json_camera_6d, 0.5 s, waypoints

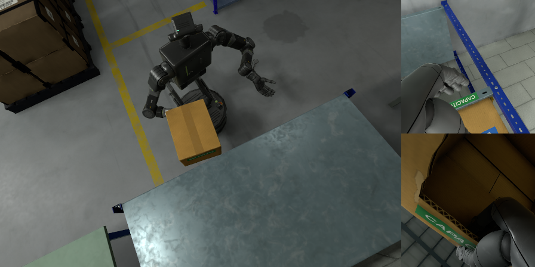R -96 -159 1257, -18 -53 -83, 20 81 -55, 0, tips 15 36 124, 21 51 125, 4 50 123, -12 48 122, -28 88 110. L 477 -303 1354, 78 44 -44, -26 -42 -87, 90, tips 15 5 125, 21 -99 125, 4 -99 125, -12 -100 122, -28 -99 104. Base. Camera 2123, -12 -33 -94
{"right": {"position": [-0.096, -0.159, 1.257], "rotation": [-0.963, 0.267, 0.037, 0.203, 0.807, -0.555], "gripper": 0.000, "thumb": [0.015, 0.036, 0.124], "index": [0.021, 0.051, 0.125], "middle": [0.004, 0.050, 0.123], "ring": [-0.012, 0.048, 0.122], "little": [-0.028, 0.088, 0.110]}, "left": {"position": [0.477, -0.303, 1.354], "rotation": [0.565, -0.797, 0.216, -0.258, -0.419, -0.871], "gripper": 0.090, "thumb": [0.015, 0.005, 0.125], "index": [0.021, -0.099, 0.125], "middle": [0.004, -0.099, 0.125], "ring": [-0.012, -0.100, 0.122], "little": [-0.028, -0.099, 0.104]}, "base": [0.000, 0.000, 0.000]}

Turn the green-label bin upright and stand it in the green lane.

{"right": {"position": [-0.096, -0.160, 1.257], "rotation": [-0.963, 0.268, 0.039, 0.201, 0.802, -0.562], "gripper": 0.000, "thumb": [0.019, 0.068, 0.108], "index": [0.019, 0.032, 0.116], "middle": [0.004, 0.047, 0.122], "ring": [-0.012, 0.046, 0.120], "little": [-0.028, 0.089, 0.110]}, "left": {"position": [0.477, -0.304, 1.355], "rotation": [0.565, -0.797, 0.214, -0.260, -0.418, -0.871], "gripper": 0.090, "thumb": [0.015, 0.006, 0.125], "index": [0.021, -0.099, 0.125], "middle": [0.004, -0.099, 0.125], "ring": [-0.012, -0.100, 0.122], "little": [-0.028, -0.099, 0.104]}, "base": [0.017, 0.129, -0.255]}
